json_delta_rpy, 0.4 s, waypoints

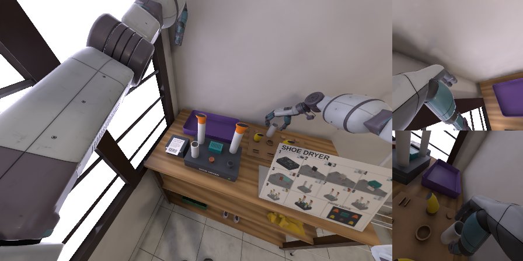R 738 -564 99, 0 -1 -100, 63 78 -1, 60, tips 21 17 153, 33 98 155, 9 99 155. L 924 47 549, -26 22 -94, -96 -4 26, 119, tips 21 14 152, 30 -130 154, 6 -130 154. Base. Camera 133 -4 711, 69 -3 -72, -5 -100 0

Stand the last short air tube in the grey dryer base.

{"right": {"position": {"x": 0.0, "y": 0.0, "z": -1.8}, "grip": 0.38, "thumb": {"thumb_x": 0.1, "thumb_y": 7.9, "thumb_z": 0.0}, "index": {"index_x": 0.0, "index_y": -7.9, "index_z": 0.0}, "middle": {"middle_x": 0.0, "middle_y": -9.5, "middle_z": 0.0}}, "left": {"position": {"x": 0.2, "y": -0.2, "z": -0.4}, "thumb": {"thumb_x": 0.0, "thumb_y": -0.1, "thumb_z": 0.0}}, "base": {"forward": 0.0, "left": -0.1, "turn_left": 0.0}}
